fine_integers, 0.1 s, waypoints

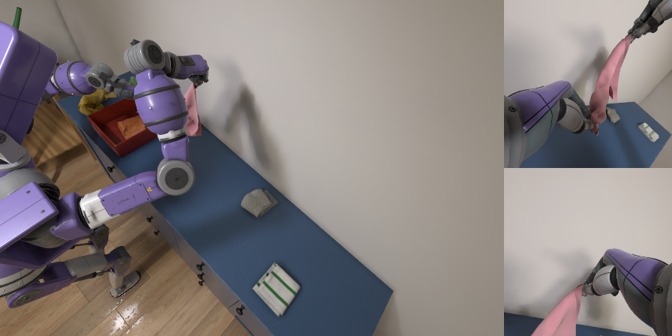R 604 -111 462, 34 9 -94, 92 -24 31, 0, tips 14 41 126, 16 55 126, 7 45 63, -10 43 56. L 495 4 277, -17 -83 -52, -98 20 -1, 0, tips 11 -39 125, 18 -52 126, 6 -45 63, -10 -43 56. Base. Camera 180 -614 1000, 49 26 -83, 67 -73 16
60439,-11081,46223,23172,18447,4873,0,1432,4131,12586,1624,5460,12646,650,4490,6268,-1004,4289,5561,49533,441,27746,14049,-17358,7920,0,1075,-3924,12457,1773,-5154,12573,633,-4493,6333,-1037,-4266,5608,0,0,0

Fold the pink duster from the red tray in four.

60431,-11081,46165,23235,18428,4916,28,1775,6828,11513,2119,2764,11445,652,4468,6276,-1000,4204,5624,49634,426,27651,14034,-17329,7947,1166,1475,-2124,12457,1473,-7154,12573,633,-4393,6996,-1037,-4166,6308,0,-2,-1
